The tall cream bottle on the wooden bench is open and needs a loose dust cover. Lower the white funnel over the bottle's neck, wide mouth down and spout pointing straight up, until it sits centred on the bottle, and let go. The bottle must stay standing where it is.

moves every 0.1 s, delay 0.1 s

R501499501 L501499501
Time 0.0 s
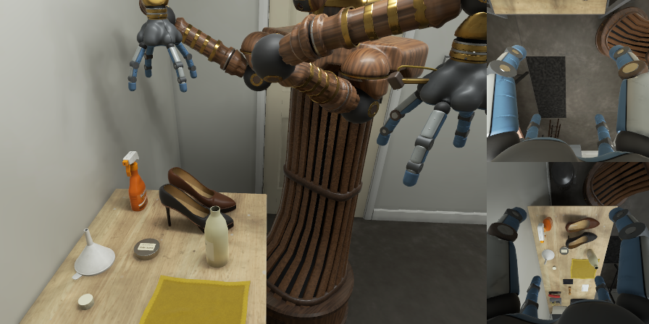C529 R434575514500600500566500425195t500390679i609500679m500609679r391500679e417540610 L589578387500600500434500575195t500610679i610500679m500390679r390500679e517545450

R500501499500501500500t500506500i494500500m500494500r506500500
R497505495499502500500t500512500i489500500m500489500r511500500
R493511488498504500500t500511500i489500500m500489500r511500500 L501500501
R488518480497508500500t500509500i489500500m500489500r511500500
R485523475496512500500t500506500i489500500m500489500r511500500e495509488
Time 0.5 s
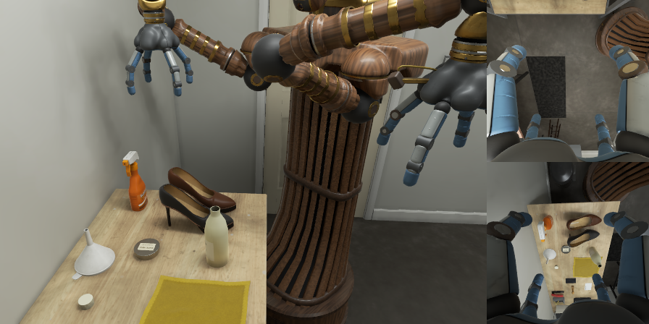C529 R432579509500600498562499421176t500402679i598500679m500598679r402500679e416541609 L589578387500600500434500575195t500610679i610500679m500390679r390500679e517545450

R483525472495514500500t500505500i489500500m500489500r511500500e495509489
R484525472494515500500t500505500i489500500m500489500r511500500e494512489
R485523474493516501500t500507500i489500500m500489500r511500500e488525486
R485522476493516501500t500508500i489500500m500489500r511500500e487529486
R486521476493516500500t500508500i489500500m500489500r511500500
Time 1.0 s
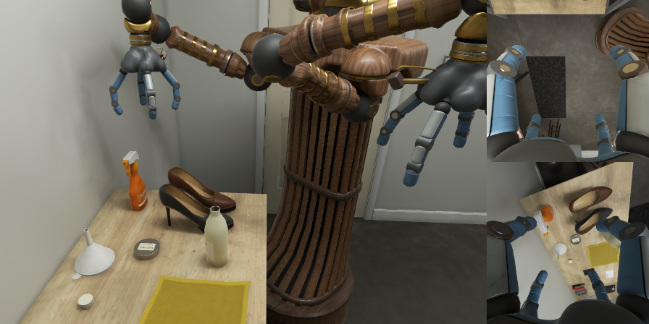C529 R422593494499599489537490408150t500412679i581500679m500581679r419500679e413549602 L589578387500600500434500575195t500610679i610500679m500390679r390500679e517545450

R487521477493516500500t500508500i489500500m500489500r511500500
R487520479494516501500t500509500i489500500m500489500r511500500
R488519479494516501500t500509500i488500500m500488500r512500500
R488519478493517500500t500509500i488500500m500488500r512500500e498507491
R487519478493517500500t500509500i488500500m500488500r512500500
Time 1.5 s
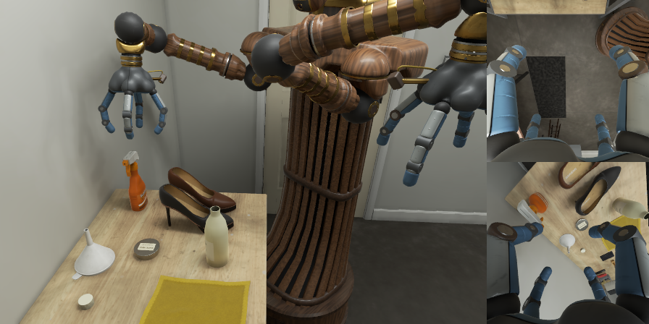C529 R415605480494598480507480402120t500426679i565500679m500565679r435500679e410556597 L589578387500600500434500575195t500610679i610500679m500390679r390500679e517545450

R487519479493516501500t500511500i487500500m500487500r513500500
R487520479493516501500t500512500i487500500m500487500r513500500
R487520478494516500500t500512500i487500500m500487500r513500500
R487521477494516500500t500513500i487500500m500487500r513500500e499509484
R487522476493516501500t500513499i487500499m500487499r513500499
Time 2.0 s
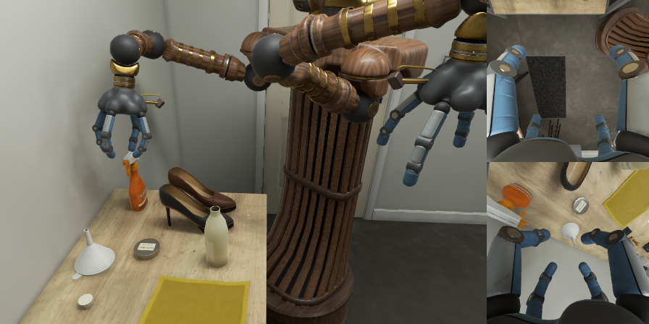C529 R406616467487595472477470408084t500443679i546500679m500546679r454500679e408561591 L589578387500600500434500575195t500610679i610500679m500390679r390500679e517545450

R486524476493516501500t500513499i494500499m500494499r506500499
R485527474494516500500t500513500i494500500m500494500r506500500
R483530472494516500500t500512500i497500500m500497500r503500500e500519474
R482533471494514501500t500503499i492500498m500492498r508500498e501520474
R483534472495510501500t500514493i476500489m500476489r524500489e502521473
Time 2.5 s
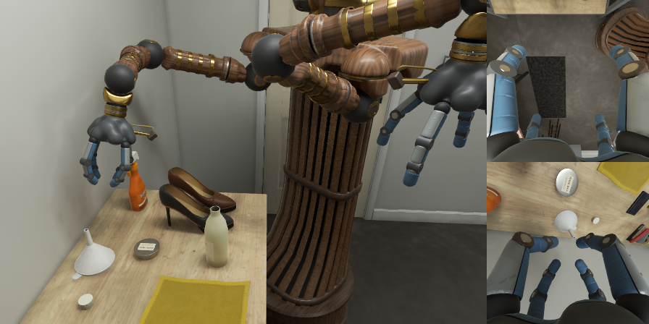C529 R397632452478592468451461422053t500463679i535500679m500535679r465500679e408568580 L589578387500600500434500575195t500610679i610500679m500390679r390500679e517545450

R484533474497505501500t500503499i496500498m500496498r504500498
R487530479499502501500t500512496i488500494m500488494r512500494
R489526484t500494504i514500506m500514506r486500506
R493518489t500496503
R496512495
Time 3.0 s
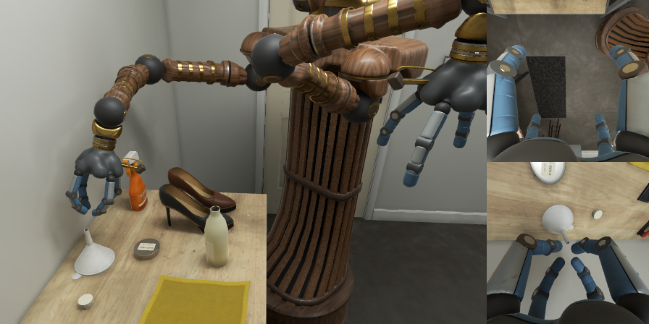C529 R389649439475591467445459427038t500469677i526500675m500526675r474500675e410579568 L589578387500600500434500575195t500610679i610500679m500390679r390500679e517545450

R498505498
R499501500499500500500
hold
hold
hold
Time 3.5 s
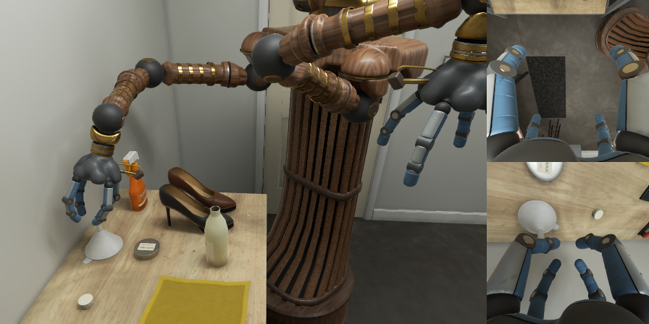C529 R388651437475591466445458428050t500465679i535500679m500535679r465500679e410582566 L589578387500600500434500575195t500610679i610500679m500390679r390500679e517545450

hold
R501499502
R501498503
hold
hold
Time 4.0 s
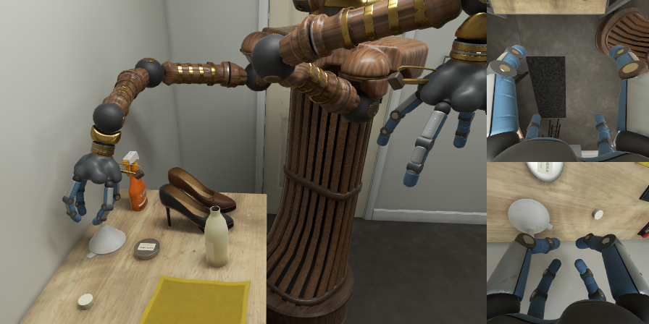C529 R388651438475591466445458428050t500465679i535500679m500535679r465500679e410582566 L589578387500600500434500575195t500610679i610500679m500390679r390500679e517545450

R501499502
R501499505500499500500e500499500
R500498511501497500500
R500498519502494499500
R500498525502491498500
R499498529503488498500
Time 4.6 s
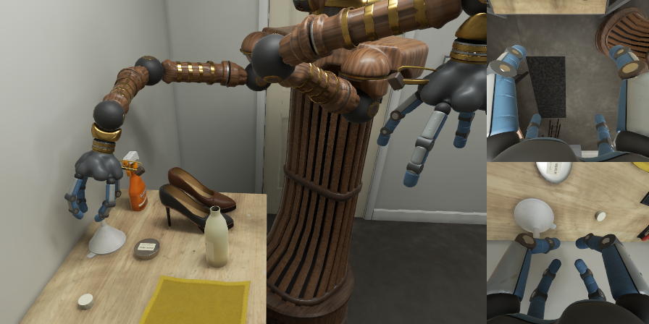C529 R389651442477591467449459424050t500465679i535500679m500535679r465500679e408581571 L589578387500600500434500575195t500610679i610500679m500390679r390500679e517545450

R499499530503487498500e494502522
R499499526503489498500
R500498522503491498500
R501499515502494499500
R500500510
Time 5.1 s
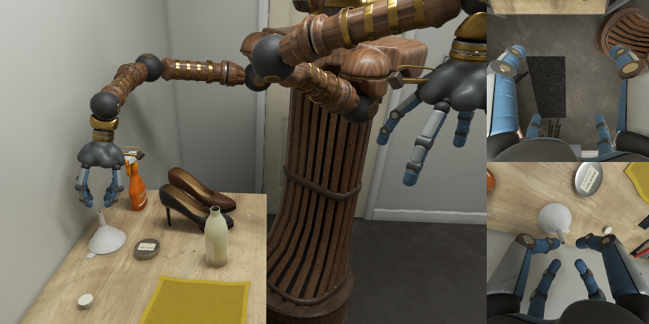C529 R388651457487594467465465413050t500465679i535500679m500535679r465500679e405582584 L589578387500600500434500575195t500610679i610500679m500390679r390500679e517545450

R501499505
R501499503
hold
R501499501500499500500
hold
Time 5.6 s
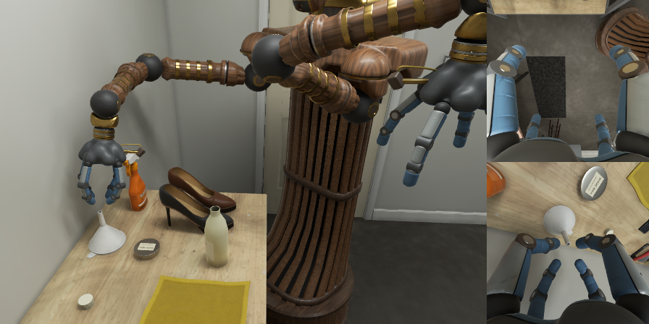C529 R388651459487594468467466412050t500465679i535500679m500535679r465500679e405582586 L589578387500600500434500575195t500610679i610500679m500390679r390500679e517545450

hold
R500504499t500503500i497500500m500497500r503500500
R499510496t500505500i492500500m500492500r508500500
R498518494t500505500i495500500m500495500r505500500
R497523493500501499500t500505500i495500500m500495500r505500500e501513487
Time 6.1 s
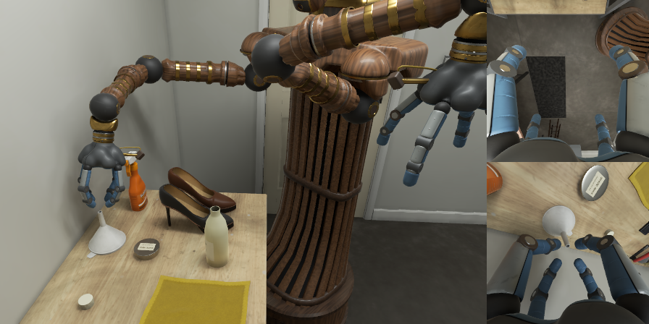C529 R388654458488594468467466412042t500469679i531500679m500531679r469500679e405584585 L589578387500600500434500575195t500610679i610500679m500390679r390500679e517545450

R499523495t500505500i495500500m500495500r505500500
R500520498t500501499i497500499m500497499r503500499
R500515501t500504498i492500497m500492497r508500497
R501508501t500501500i498500499m500498499r502500499
Rt500504499i495500498m500495498r505500498
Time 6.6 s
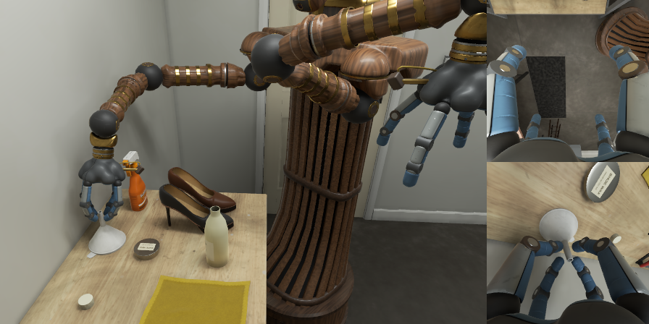C529 R387665456489594468466466412030t500474678i523500677m500524677r477500677e405590582 L589578387500600500434500575195t500610679i610500679m500390679r390500679e517545450

Rt500506498i493500497m500493497r507500497
Rt500500501i502500502m500502502r498500502
Rt500499501i501500501m500501501r499500501
Rt500497502i506500503m500505503r494500503
Ri498500500m500503501r502500500
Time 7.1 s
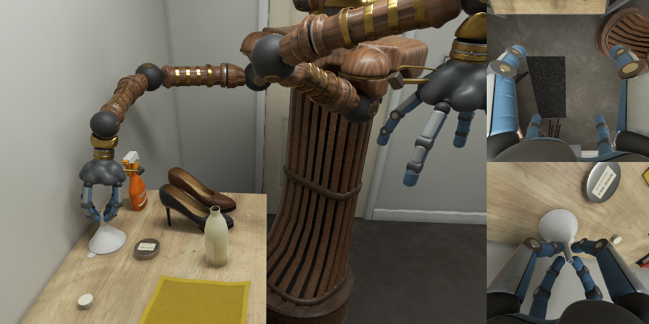C529 R387666456488594468466466412026t500477678i522500678m500522678r478500678e404591582 L589578387500600500434500575195t500610679i610500679m500390679r390500679e517545450

Ri495500497r505500497
Rt500499500i495500497r505500497
Ri495500497r505500497
Ri495500497r505500497
hold
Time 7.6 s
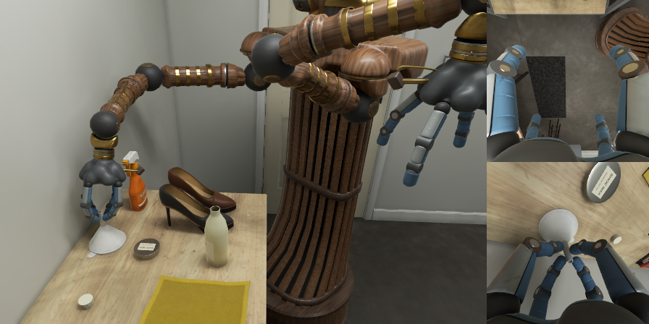C529 R387666456488594468466466412030t500475679i518500675m500525679r483500675e404591582 L589578387500600500434500575195t500610679i610500679m500390679r390500679e517545450

Ri495500497r505500497
hold
hold
hold
R501495501
R501489501
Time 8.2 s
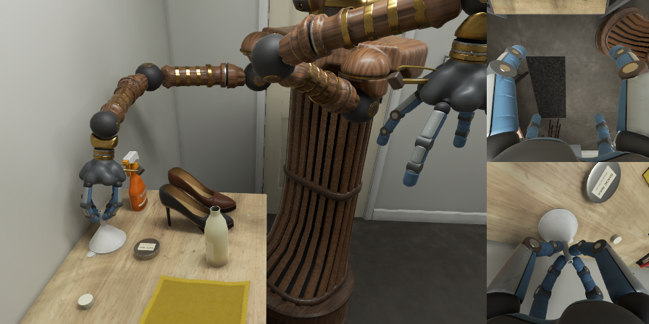C529 R387666456488594468466466412030t500475679i516500674m500525679r484500674e404591582 L589578387500600500434500575195t500610679i610500679m500390679r390500679e517545450

R502481501e501491496
R504473500e502485495
R508464500500498500500e502484495
R512458499500497500500e503482495
R518455497500495500500e504480493
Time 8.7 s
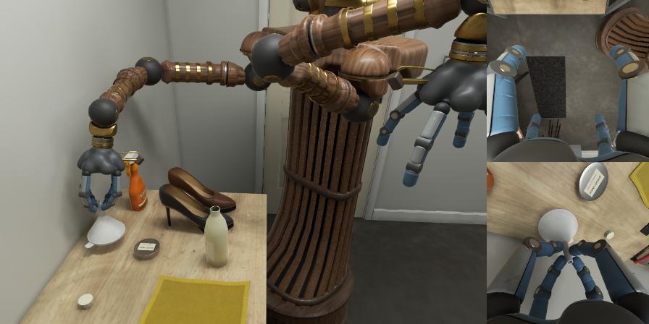C529 R389654455489594468468466412030t500475679i516500674m500525679r484500674e405584583 L589578387500600500434500575195t500610679i610500679m500390679r390500679e517545450

R525456495501492500500e505482491
R532458494500491500500e505483490
R538464493500490500500e506483488
R542470492500489500500e506487486
R545474491500489500500e506491484
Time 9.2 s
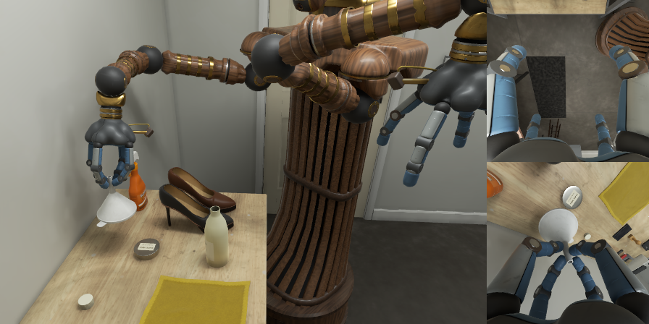C529 R404631452493594467481466408030t500475679i516500674m500525679r484500674e407572580 L589578387500600500434500575195t500610679i610500679m500390679r390500679e517545450

R546479491500489499500e506493483
R548483490500488499500e507493480
R548483490500489500500
R549484490500490500500
R547485491500491499500
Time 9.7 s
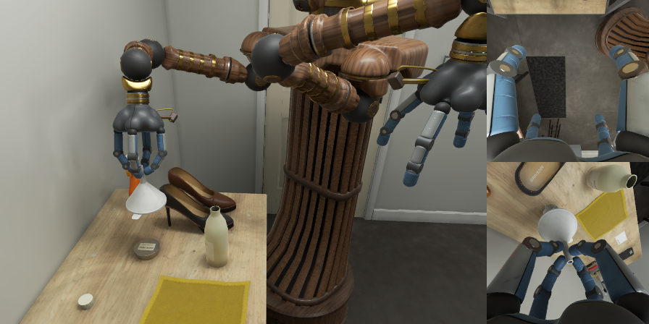C529 R430619446500594466501466406030t500475679i516500674m500525679r484500674e411566572 L589578387500600500434500575195t500610679i610500679m500390679r390500679e517545450

R544485492500492499500e509495480
R537487494500494500500e509493483
R530489495500495500500e508495485
R520493497e505498489
R511495499500499499500
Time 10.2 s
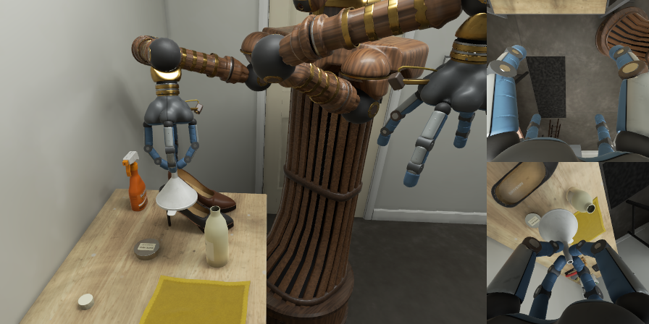C529 R452612441505594467514467407030t500475679i516500674m500525679r484500674e416562563 L589578387500600500434500575195t500610679i610500679m500390679r390500679e517545450

R505497501
hold
hold
hold
R504499500
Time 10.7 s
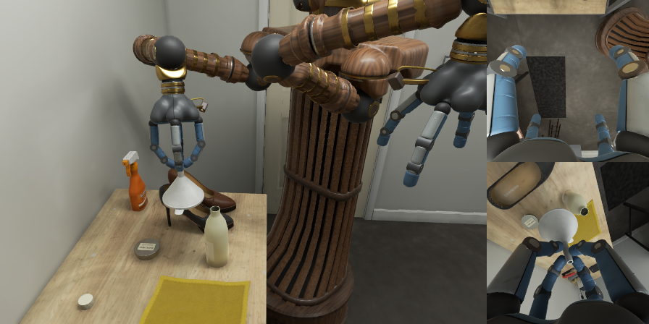C529 R455611441506594467515467407030t500475679i516500674m500525679r484500674e417561561 L589578387500600500434500575195t500610679i610500679m500390679r390500679e517545450

R510499499
R517499498
R524499497
R530501495e509497485
R532505494e510498483
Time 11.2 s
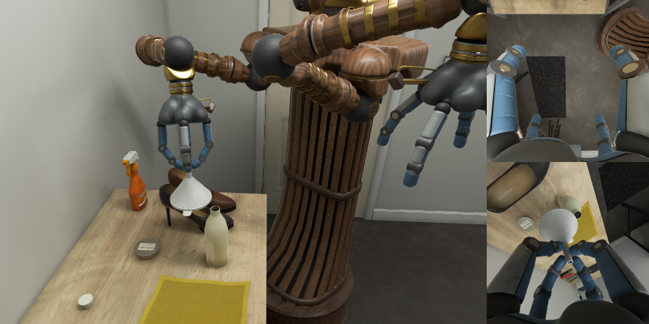C529 R462611439506594467515467407030t500475679i516500674m500525679r484500674e419561557 L589578387500600500434500575195t500610679i610500679m500390679r390500679e517545450

R530512495e508504483
R525520496e505509485
R517525498e501513490
R508527500e498515494
R503524501e497514497
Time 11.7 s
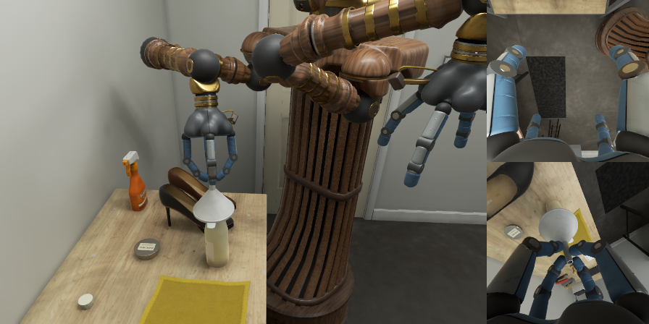C529 R477620436506594467515467407030t500475679i516500674m500525679r484500674e422562550 L589578387500600500434500575195t500610679i610500679m500390679r390500679e517545450

R501519502
R501514502
R500509502
R500507502
R500505502
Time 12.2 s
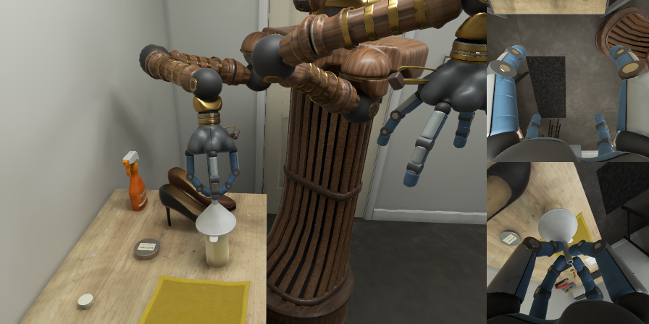C529 R478631435506594467515466407030t500475679i516500674m500525679r484500674e421567549 L589578387500600500434500575195t500610679i610500679m500390679r390500679e517545450

R500502502
R500500502
hold
hold
Ri497500498r503500498
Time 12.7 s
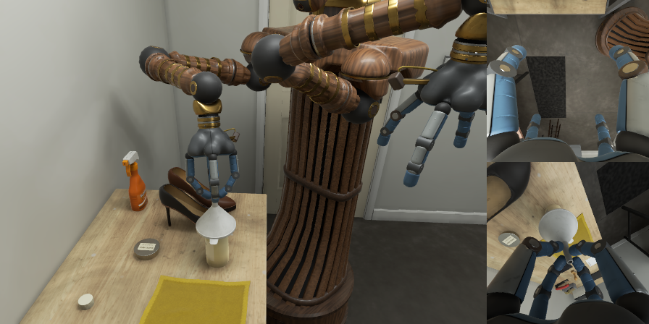C529 R478632435506594467515467407030t500475679i516500674m500525679r484500674e421568549 L589578387500600500434500575195t500610679i610500679m500390679r390500679e517545450

Ri499500499r501500499
Ri501500500r499500500
Rt500498500i501500500m500502500r499500500
Rt500497500i502500500m500503500r498500500
Rt500496500i503500500m500504500r497500500
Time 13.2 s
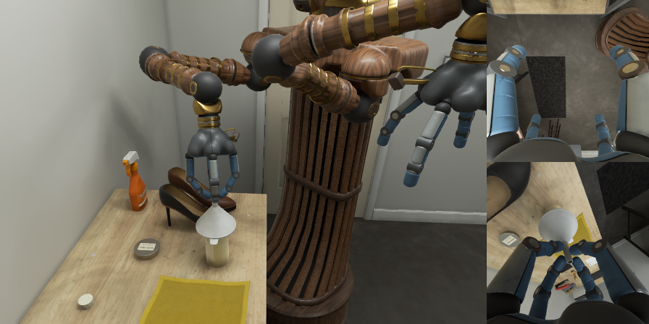C529 R478632435506594467515467407032t500474679i517500674m500525679r483500674e421568549 L589578387500600500434500575195t500610679i610500679m500390679r390500679e517545450

Rt500496500i504500500m500504500r496500500
Ri507500502r492500502
Ri508500503m500502500r491500503
Ri508500504r492500504
Ri506500503m500501500r494500503
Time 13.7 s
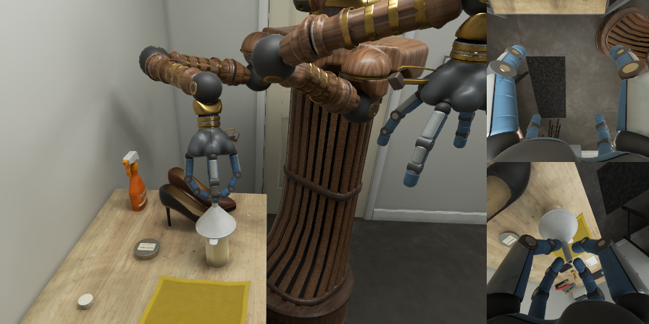C529 R478632435506594467515467407041t500470679i525500676m500530679r474500676e421568549 L589578387500600500434500575195t500610679i610500679m500390679r390500679e517545450

R500495502
R500490502i502500501
R500482502e502493500
R501475502e504487500
R501466503i501500500e505485500
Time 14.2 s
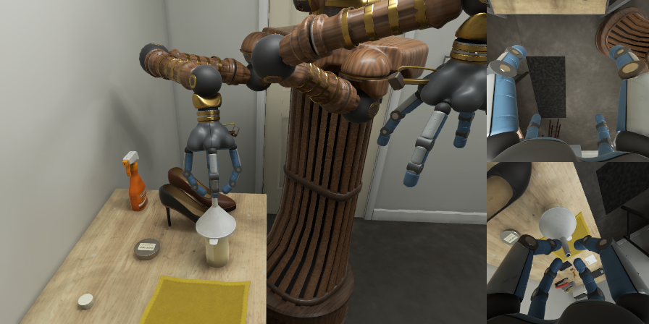C529 R478627436506594467515467407041t500470679i530500679m500530679r470500678e421566549 L589578387500600500434500575195t500610679i610500679m500390679r390500679e517545450

R502460506e504484503
R503459513e502483508
R504463519e499492508
R504471521e495504506
R503479519e495504505
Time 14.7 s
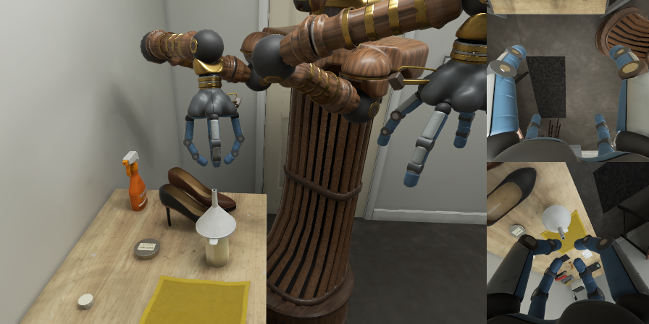C529 R479606442506594467515466407041t500470679i531500679m500530679r470500678e423557553 L589578387500600500434500575195t500610679i610500679m500390679r390500679e517545450

R502487514
R502493510
R502496505
hold
R500499502
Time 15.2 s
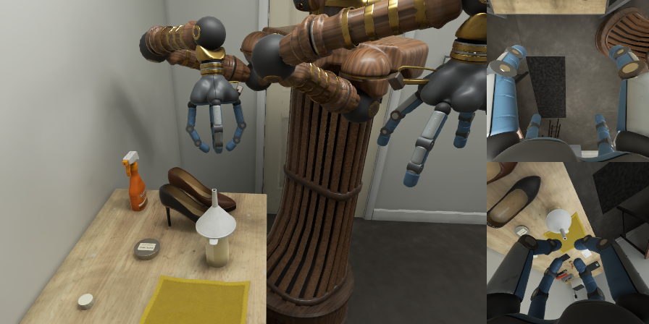C529 R480601447506594467515466407041t500470679i531500679m500530679r470500678e421557556 L589578387500600500434500575195t500610679i610500679m500390679r390500679e517545450

hold
hold
hold
hold
hold
hold
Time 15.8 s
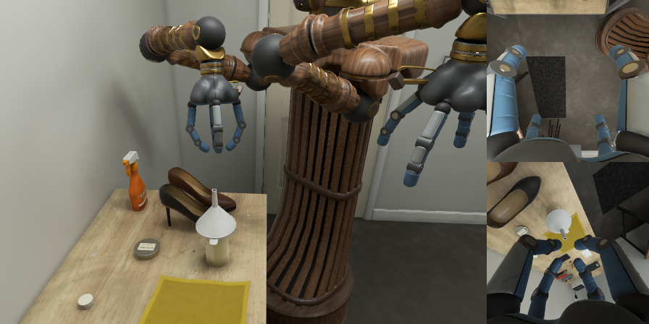C529 R480601447506594467515467407041t500470679i531500679m500530679r470500678e421557556 L589578387500600500434500575195t500610679i610500679m500390679r390500679e517545450

hold
hold
hold
hold
hold
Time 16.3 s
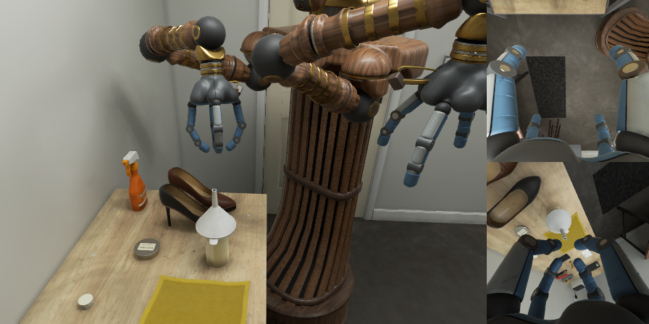C529 R480601447506594467515467407041t500470679i531500679m500530679r470500678e421557556 L589578387500600500434500575195t500610679i610500679m500390679r390500679e517545450

done
